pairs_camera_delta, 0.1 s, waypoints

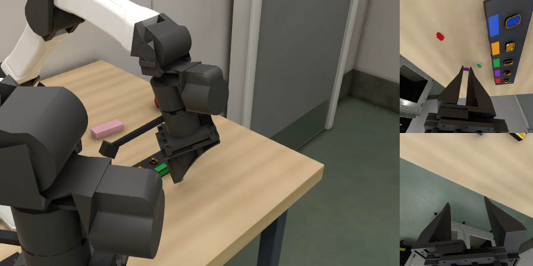R -177 202 472, -4 83 56, 9 -55 83, 75. L -46 77 818, 24 78 58, -26 -52 81, 14. Camera 1400, 2 -84 -54

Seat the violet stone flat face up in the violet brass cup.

R: position x=+0 y=+0 z=+0 rotation rx=+0.0 ry=-0.1 rz=+0.1 | L: position x=-11 y=-49 z=+26 rotation rx=+0.5 ry=+5.5 rz=-5.4 grip=-1
